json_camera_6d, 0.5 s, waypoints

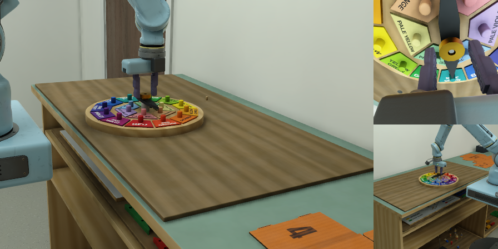R -92 -88 1180, -3 95 32, -85 14 -51, 38. Base. Camera 1126, 4 -95 -31
{"arm": {"position": [-0.092, -0.088, 1.180], "rotation": [0.532, 0.283, -0.798, -0.846, 0.144, -0.513], "gripper": 0.038}, "base": [0.000, 0.000, 0.000]}

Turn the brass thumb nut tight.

{"arm": {"position": [-0.110, -0.091, 1.189], "rotation": [0.984, -0.022, 0.178, 0.176, 0.315, -0.933], "gripper": 0.038}, "base": [0.000, 0.000, 0.000]}
